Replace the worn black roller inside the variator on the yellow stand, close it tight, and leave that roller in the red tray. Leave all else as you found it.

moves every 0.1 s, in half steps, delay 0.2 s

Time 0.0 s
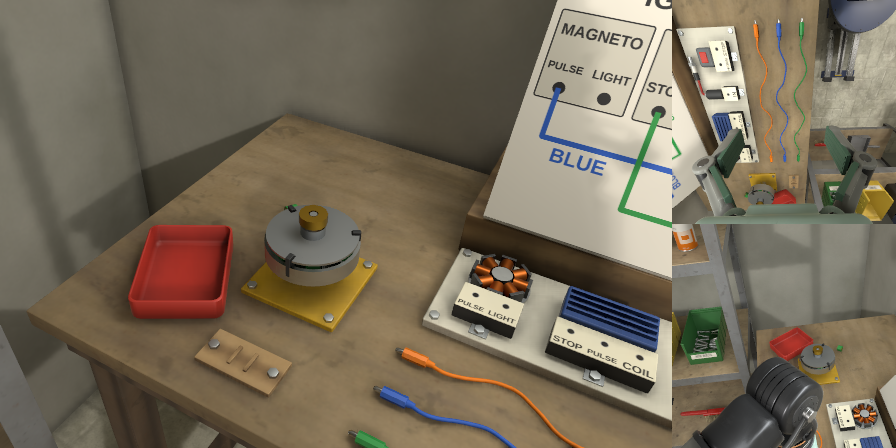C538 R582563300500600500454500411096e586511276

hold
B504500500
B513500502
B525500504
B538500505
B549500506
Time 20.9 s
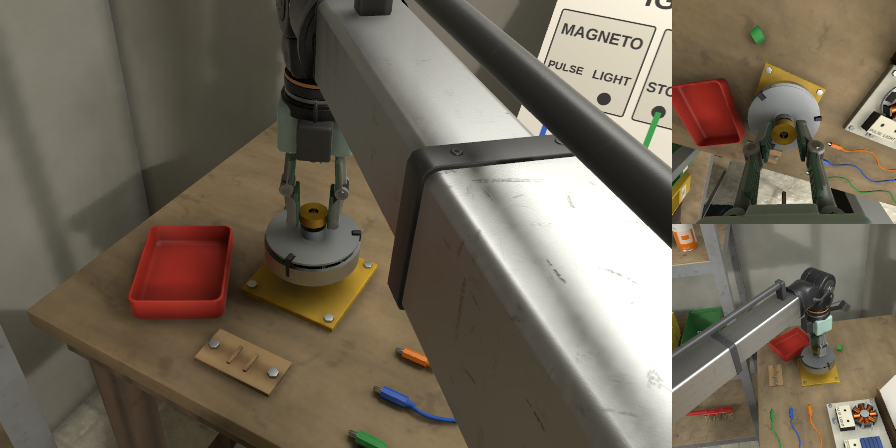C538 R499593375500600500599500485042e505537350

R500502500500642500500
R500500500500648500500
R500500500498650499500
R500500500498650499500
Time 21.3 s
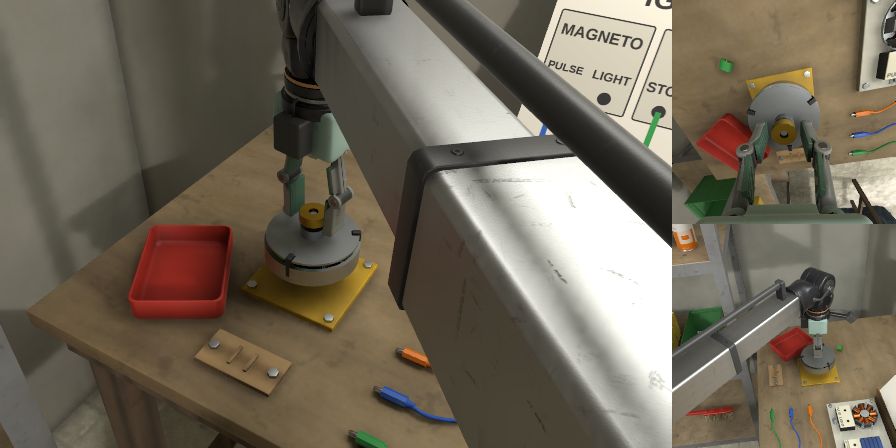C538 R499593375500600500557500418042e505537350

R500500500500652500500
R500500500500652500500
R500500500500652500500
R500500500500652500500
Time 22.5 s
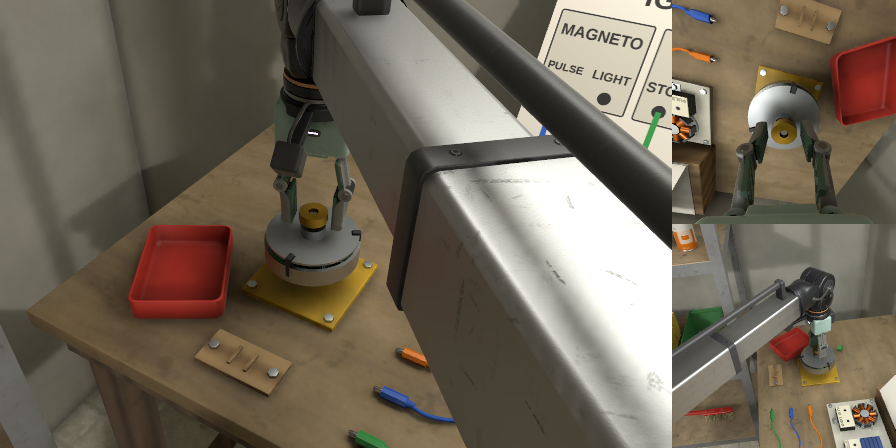C538 R499593375500600500408500540042e505537350

R500500500500652500500
R500500500500652500500
R500500500500650500500
R500500500500650500500
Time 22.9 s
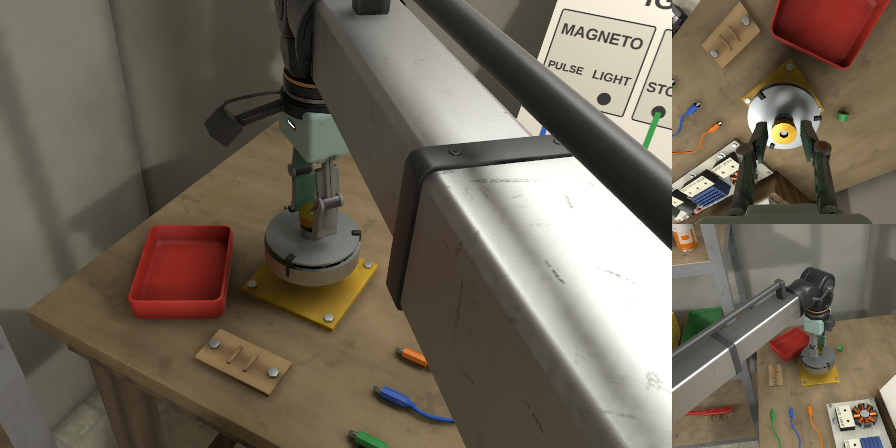C538 R499593375500600500474500597042e505537351

R500500500500652500500
R500500500500648500500
R500500500500626500500
R500500500500598500500
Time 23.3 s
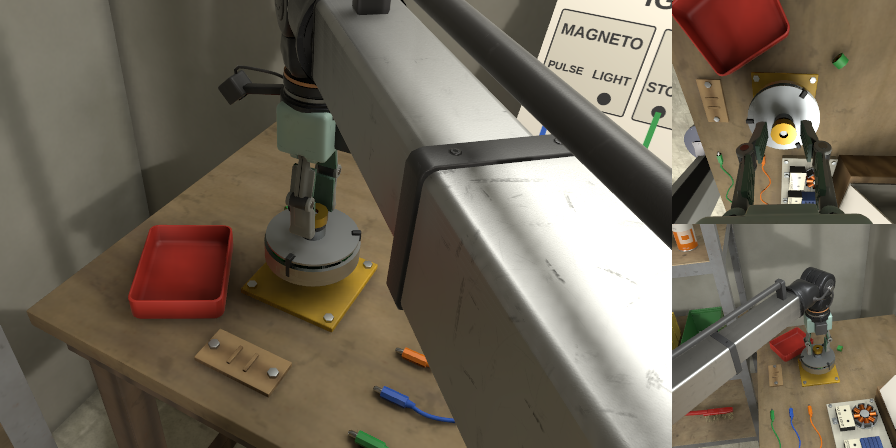C538 R499593375500600500567500574042e505537351

R500500500500560500500
hold
hold
hold
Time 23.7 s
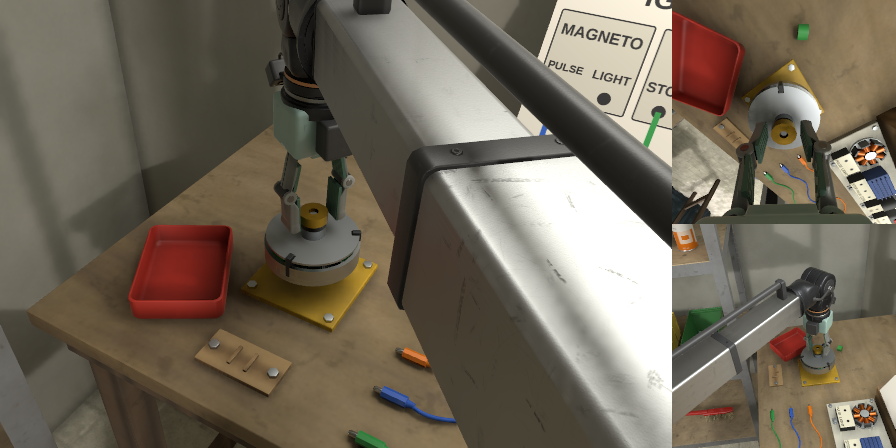C538 R499593375500600499588500547042e505537351

hold
R500500500500476500484
R500500500500446500500
R500500500500406500500
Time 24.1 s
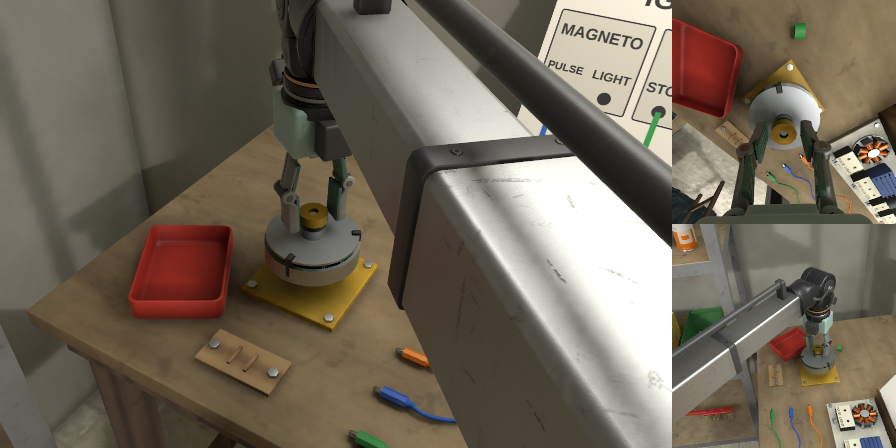C538 R499593375500600499587500549042e505537351

R500500500502378501500
R500500500502360501500
R500500500500352500500
R500500500500348500495
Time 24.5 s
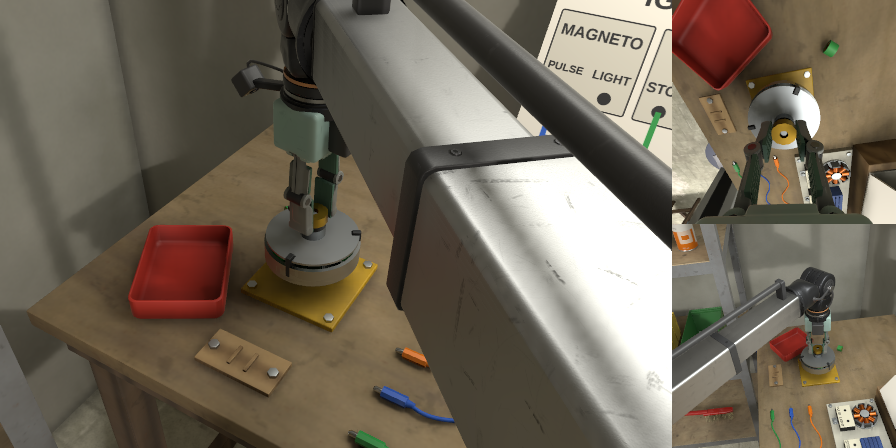C538 R499593375500600500540500592029e505537350

R500500500500348500500
R500500500500348500500
R500500500500348500500
R500500500500348500500
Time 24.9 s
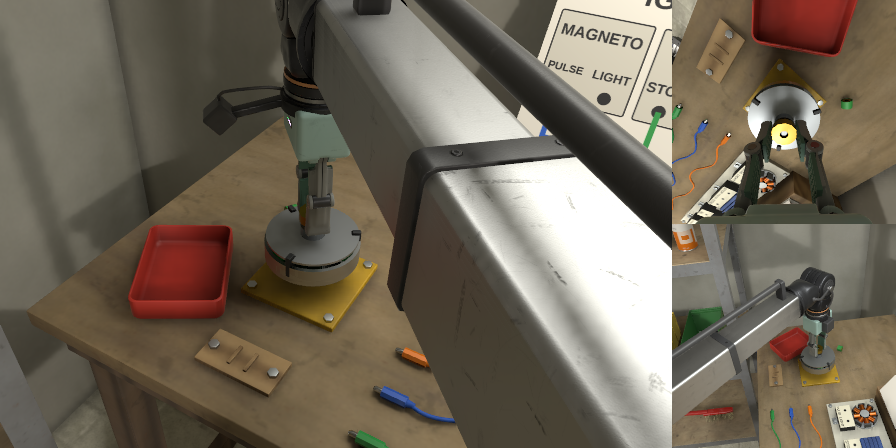C538 R499593374500600500444500583029e505537350

R500500500500348500500
R500500500500348500500
R500500500500348500500
R500500500500348500500
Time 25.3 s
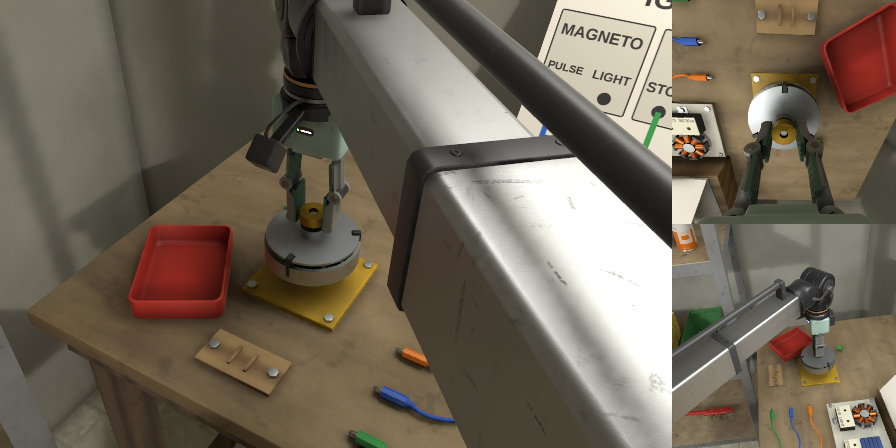C538 R499593374500600500402500518029e505537350

R500500500500350500500
R500500500500350500500
R500500500500348500500
R500500500500348500500
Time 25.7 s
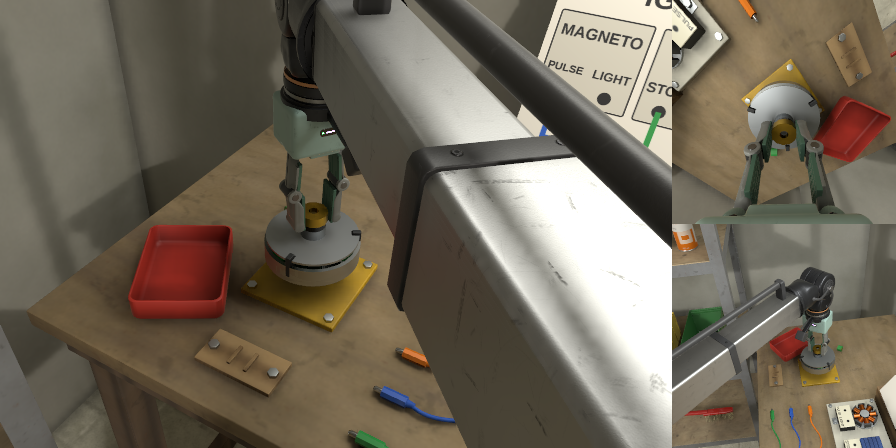C538 R499593374500600500424500435029e505537350

R500500500500348500500
R500500500500348500500
R500500500500348500500
R500500500500348500500
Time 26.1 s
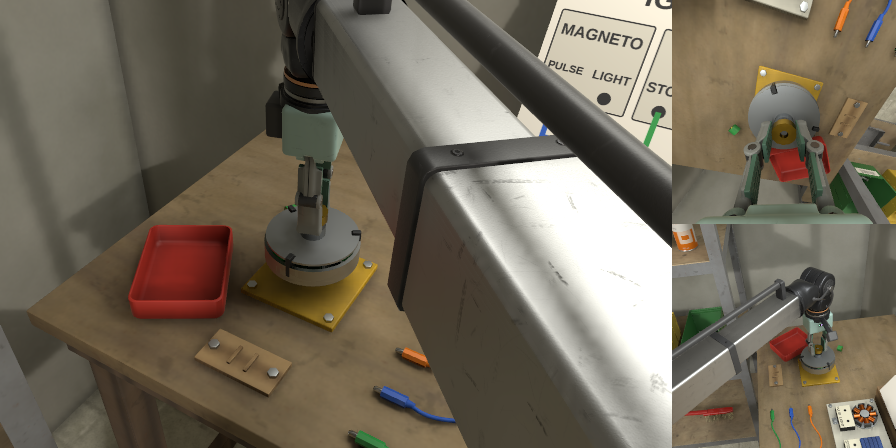C538 R499593374500600500504500400029e505537350

R500500500500348500500
R500500500500348500500
R500500500500352500500
R500500500500374500500
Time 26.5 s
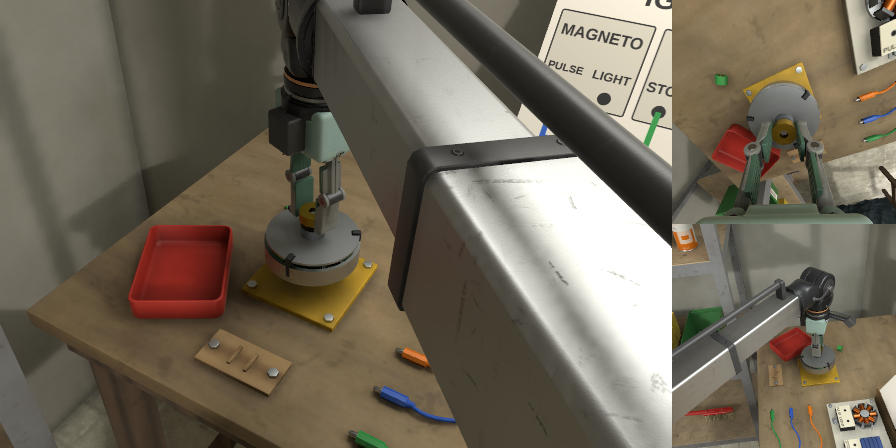C538 R499593375500600500581500441029e505537350

R500500500500406500513
R500500500500466500500
R500500500500524500500
R500498500500582500500
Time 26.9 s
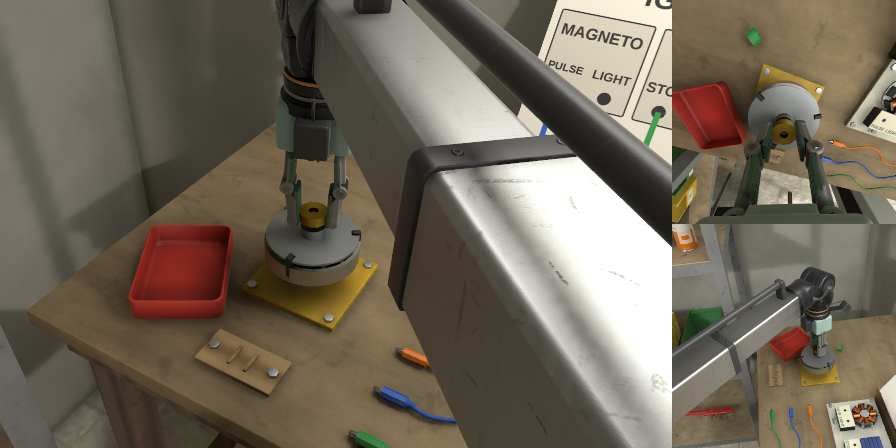C538 R499593375500600500600500494042e505537350

R500500500500620500500
R500500500500642500500
R500500500500648500500
R500500500500650500500
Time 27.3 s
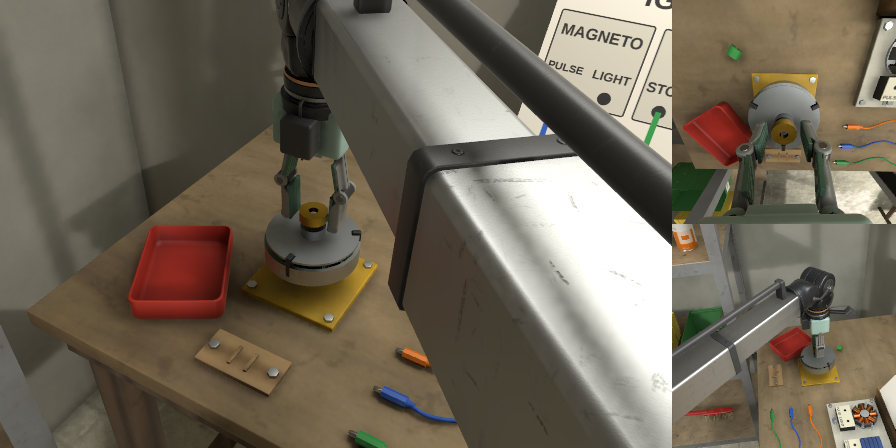C538 R499593375500600500581500441042e505536350

R500500500500650500500
R500500500500652500500
R500500500500652500500
R500500500500652500500
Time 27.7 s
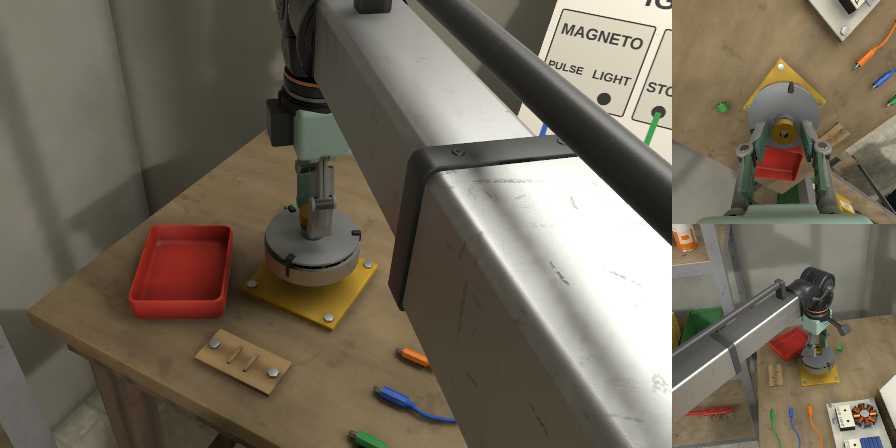C538 R499593375500600500504500400042e505536350

R500500500500652500500
R500500500500652500500
R500500500500650500500
R500500500500650500500
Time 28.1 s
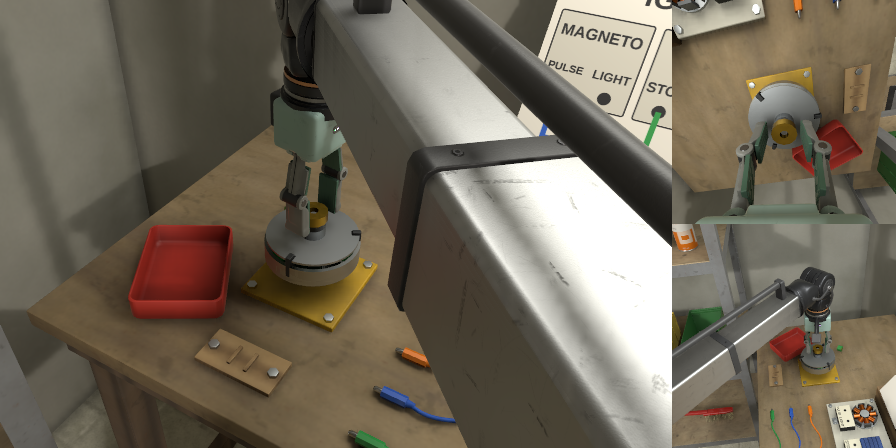C538 R499593375500600500424500435042e505536350

R500500500500652500500
R500500500500652500500
R500500500500652500500
R500500500500650500500
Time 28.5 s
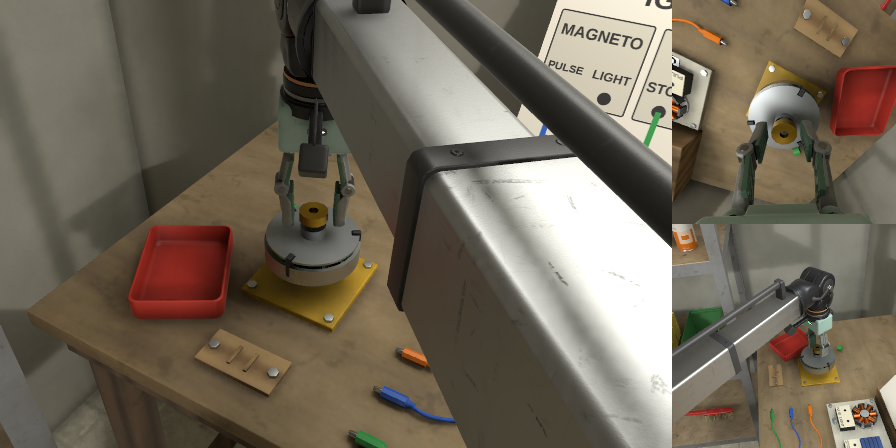C538 R499593375500600500402500518042e505536350

R500500500500652500500
R500500500500652500500
R500500500502652501500
R500500500502650501500
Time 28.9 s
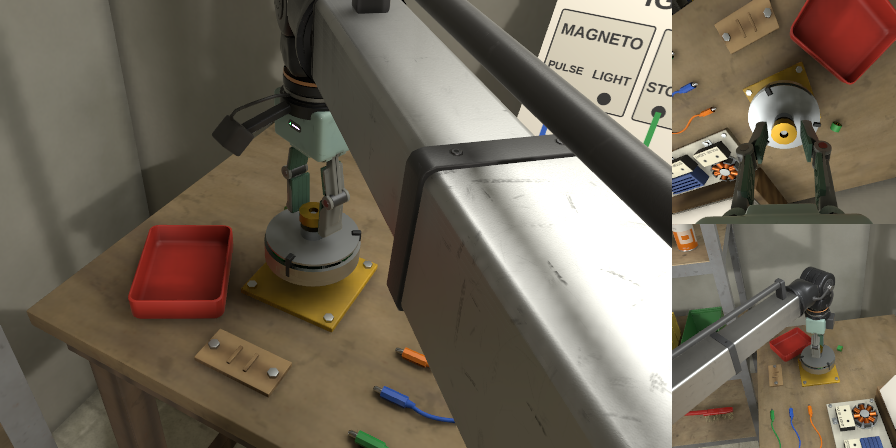C538 R499593375500600500453500588042e505536351

R500500500500646500500
R500500500500626500500
R500500500500596500484
R500500500500536500500
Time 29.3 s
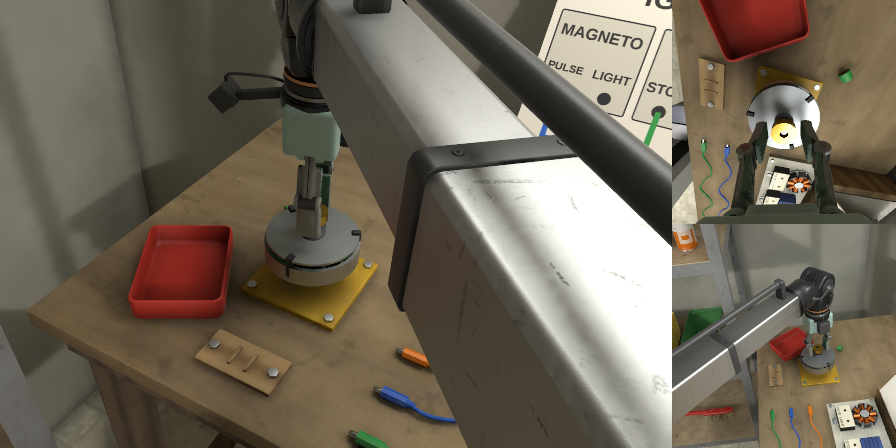C538 R499593375500600500536500593042e505536351

R500500500500476500500
R500500500500418500500
R500500500500380500492
R500500500500358500500
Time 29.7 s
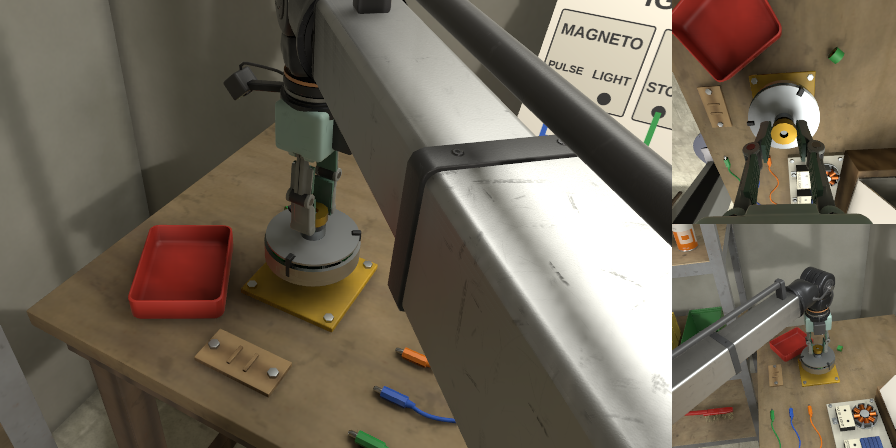C538 R499593374500600500536500593031e505536350

R500500500500350500500
R500500500500348500500
R500500500500348500500
R500500500500348500500
